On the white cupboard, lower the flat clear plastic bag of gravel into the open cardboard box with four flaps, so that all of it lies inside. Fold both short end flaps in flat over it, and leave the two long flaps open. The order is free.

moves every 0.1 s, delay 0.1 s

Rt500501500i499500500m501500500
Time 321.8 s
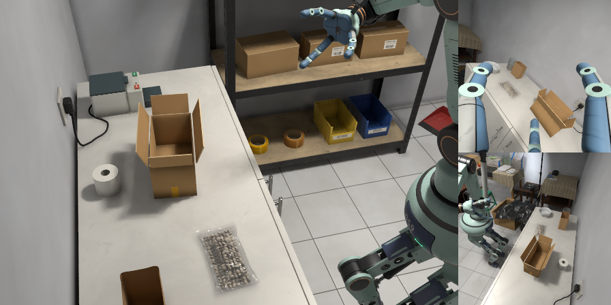C541 R551646520435507424424503565142t500418647i571541647m429541647e619603495

R496503496502500500500t500512500i490494500m510494500
R490507489506500501500
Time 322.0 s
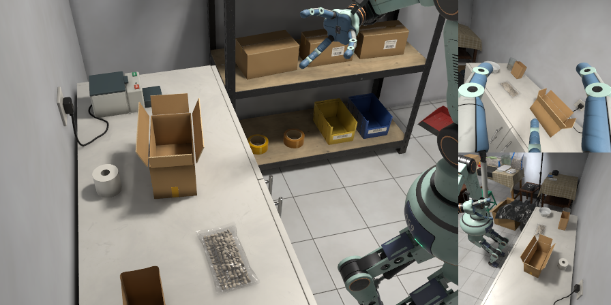C541 R551646520435507424424502565142t500419647i570541647m430541647e619603495

R481512478511499501500t500511499i491495499m509495499
R472518468516498501500t500507499i491495499m509495499
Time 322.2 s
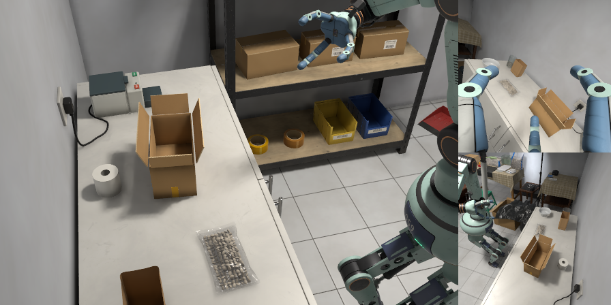C541 R548648517435511425424498565126t500429647i561535647m439535647e619603494

R467522463519498502500t500506500i490495500m510495500
R465523460521498502500t500505500i490494500m510494500
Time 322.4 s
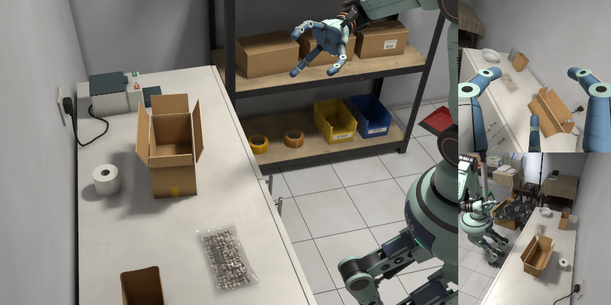C541 R540654507437522426423486562113t500434646i555532646m445532646e620602488

R464523459523498502500t500506500i489494500m511494500
R464523459524498503500t500507500i490494500m510494500
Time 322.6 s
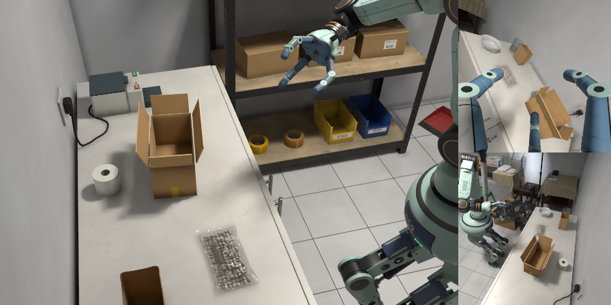C541 R532660498437533429422475557101t500438647i549529647m451529647e622601483

R464524459524498503500t500508500i496497500m504497500
R464524459524498503500t500508500i497498500m503498500
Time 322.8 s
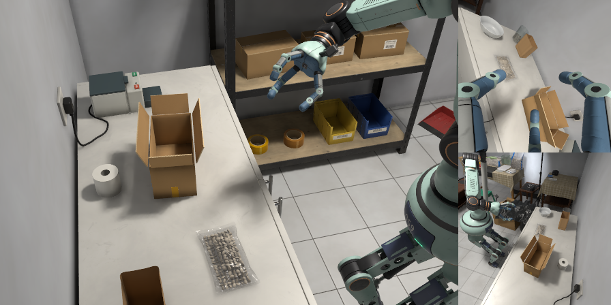C541 R524665489438543434422463550091t500442647i544526647m456526647e623601481

R465525458524498503500t500508500
R467525459524498504500t500501500i493496499m507496499
